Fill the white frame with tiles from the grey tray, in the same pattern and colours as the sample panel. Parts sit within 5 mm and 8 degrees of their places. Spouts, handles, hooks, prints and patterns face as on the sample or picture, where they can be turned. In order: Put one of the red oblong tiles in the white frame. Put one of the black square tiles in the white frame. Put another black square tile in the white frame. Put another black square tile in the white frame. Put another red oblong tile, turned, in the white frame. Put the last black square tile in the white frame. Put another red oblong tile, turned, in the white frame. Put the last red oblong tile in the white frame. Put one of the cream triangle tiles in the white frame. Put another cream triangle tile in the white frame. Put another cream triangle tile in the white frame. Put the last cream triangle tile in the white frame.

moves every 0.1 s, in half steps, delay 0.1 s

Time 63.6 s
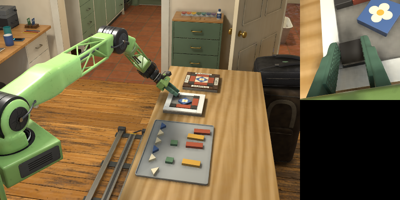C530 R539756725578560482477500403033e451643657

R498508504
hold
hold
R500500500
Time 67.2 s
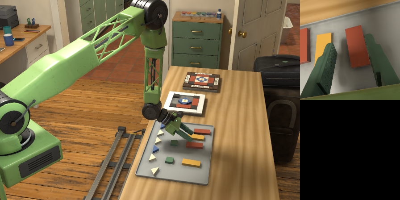C530 R548754608580559485482500402045e496602616

R500504500500498500500
hold
R500500500
R500502500
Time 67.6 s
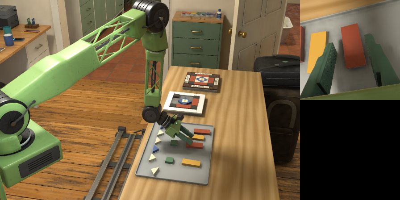C530 R548755608580559486482500402045e497602616

R500506500
R502512500
R502520500
R500522498
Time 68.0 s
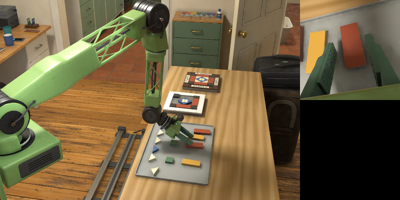C530 R549757608580559486482500402045e497605616

R498518498
R500512500
R500506500
hold
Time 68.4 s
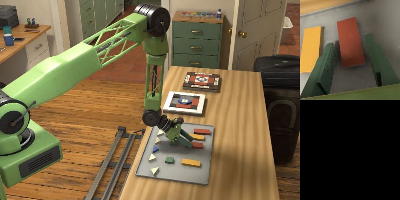C530 R549761608580559486482500402045e498608617

R500500500500498500484
hold
R500500500500500500500
hold
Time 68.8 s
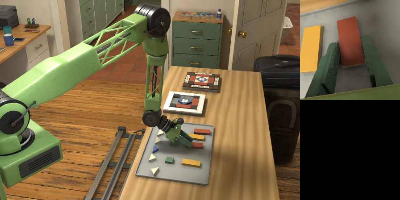C530 R549761608580559486483500401034e498608616

hold
R500500500500500500495
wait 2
R500480500
R498462506498500500500
R496450528486498509500
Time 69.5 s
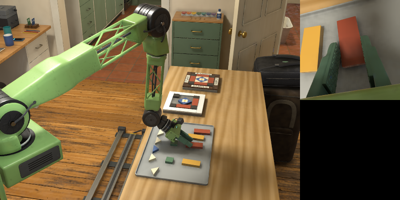C530 R549758608580559486483500401033e497604616

R493452552475494517500
R492456567473492526500
R492466567476490529500
R492474569482488531500
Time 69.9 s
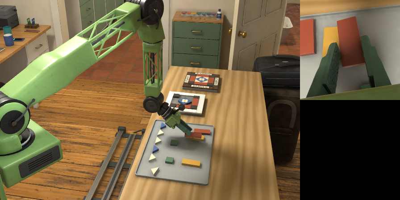C530 R547748619572567479489482402033e488591619

R490478567488486533500
R490478565494484532500
R490480565498480532500
R490484565502476532500
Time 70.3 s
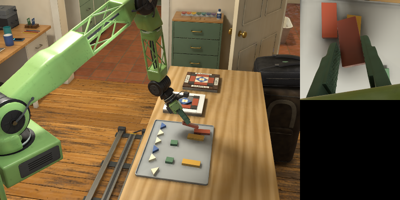C530 R545743633556580480505473404033e484582619

R490488567506474530500
R488488573512470527500
R484490577517464525500
R485494581521460521500
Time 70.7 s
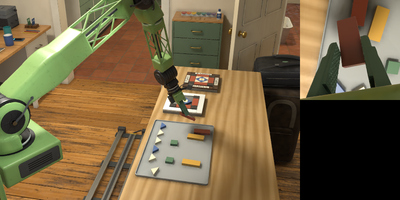C530 R542741649540591495530482406033e483577616

R487498583523458515500
R487500585525456511500
R487500581527456508500
R488500577526460506500
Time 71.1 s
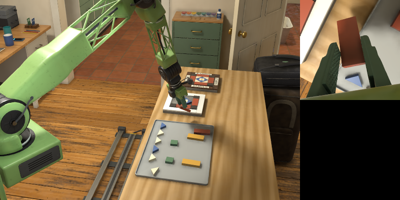C530 R539740667528593522559501419033e485578615

R490502573524464503500
R490506573526464500500
R488508577530462496500
R486512577532462492500
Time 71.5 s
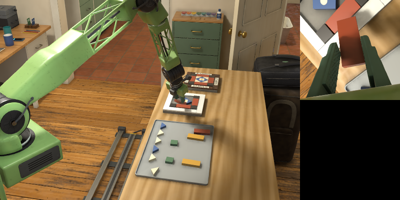C530 R536740684517587545579516440033e488584616

R484518575531464486500
R486522573531468480500
R486528567529474474500
R487530561526478470500
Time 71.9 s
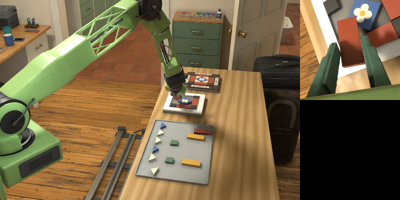C530 R534744700512573567593516466033e489596621

R489534549522484473500
R492534535515490479500
R493532520509494485500
R495524510504498492500
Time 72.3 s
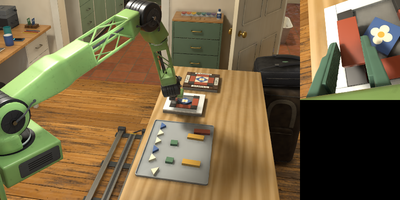C530 R532750710517560578597502478033e489608626

hold
R500502500500500500500
R500502498
hold
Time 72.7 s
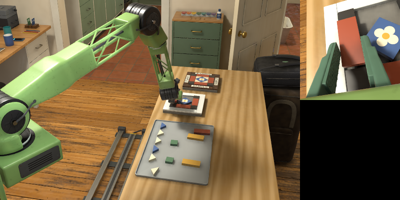C530 R532752711518559579598500478033e489609626

hold
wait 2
R498502500
R496506500
R498508500
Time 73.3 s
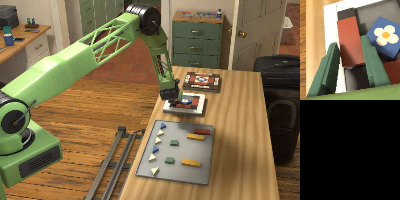C530 R531753711518559579598500478033e489610627

R500508500
R500508500
R500508500
R500508500
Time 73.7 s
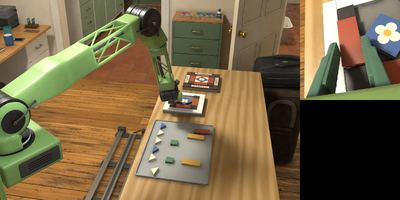C530 R531755711518559579598500478033e489612627

R500508500
R498510500
hold
R498502500
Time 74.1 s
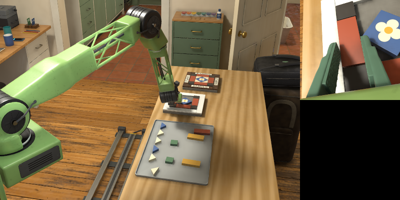C530 R531757711518559579598500478033e489613627

hold
hold
R500500500500500500510
R500500500500500500505
hold
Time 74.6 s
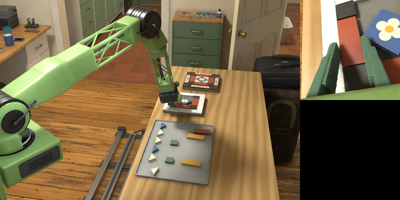C530 R531757711518559579597500478038e489613627

hold
hold
hold
R500484500
R502468498
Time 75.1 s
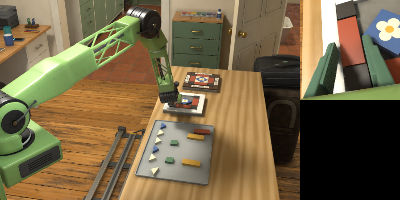C530 R531757711518559579598500478038e489612627

R507464486495506512500
R512472469487510525507
R516482459480516531500
R515488455476520531500
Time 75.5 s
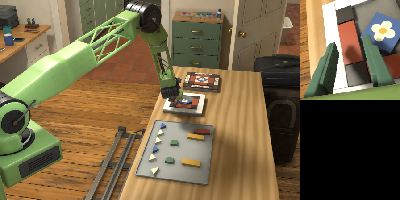C530 R533750707515565574596510472045e490602623

R517494453473524526500
R521496451473528522500
R521498447473532516500
R523498445473536510500
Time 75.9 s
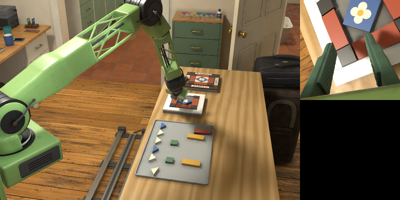C530 R537748696514581558585520452045e489595620

R521500443472538506500
R521502441474540501500
R519502447478538499500
R513502451482534499500
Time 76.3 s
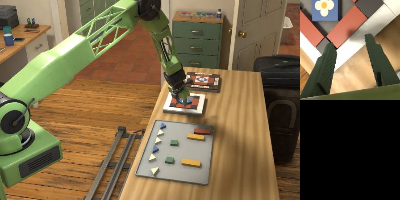C530 R542748684524590536567511427045e487590620

R513504453482534497500
R515504447482536493500
R517504443481540489500
R521502443481542485500
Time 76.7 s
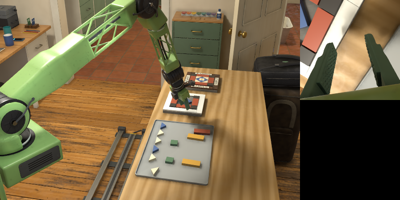C530 R545749673534592516546499411045e485589621

R521504443483542481500
R519504445489538477500
R517504447493534474500
R515506449496530470500
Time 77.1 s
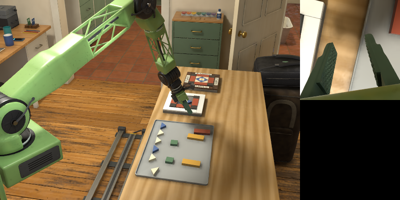C530 R550749661549587495516486402045e483592624

R515506449500526468500
R515508451504522466500
R513510451510520465500
R512514457514516467500
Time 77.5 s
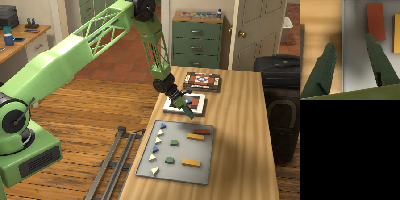C530 R553750650567573486494486401045e483597626

R512514461514512473500
R508518469513508479500
R505522482509506487500
R502518492506504494500
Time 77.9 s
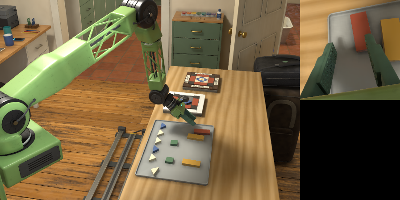C530 R555754642578562487485499401045e486604627

hold
R500502498
hold
hold
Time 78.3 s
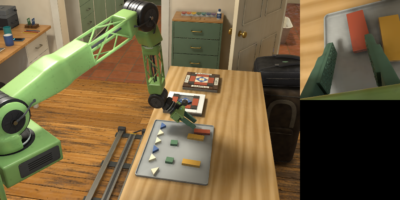C530 R556755642579560487484501401045e486605627

R513500487
R525500477
R529500474500498500500
R523500481
R513500489
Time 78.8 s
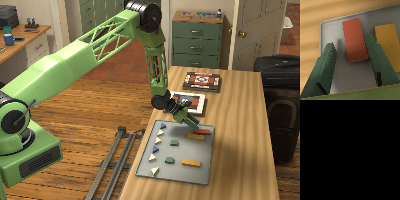C530 R560755637579560488484500401045e491605623

hold
hold
hold
hold
R500506500
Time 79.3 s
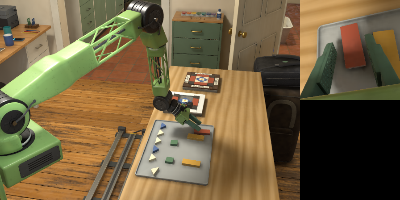C530 R561755637579560488484500401045e491605623

R500514500
R500520500
R500520500
R500516500
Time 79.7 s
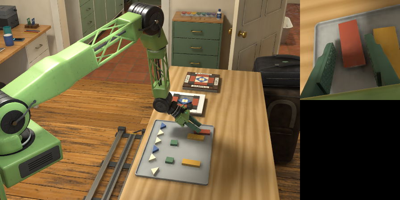C530 R561759637579560488484500401045e492609623

R500512500
R500508500
hold
hold
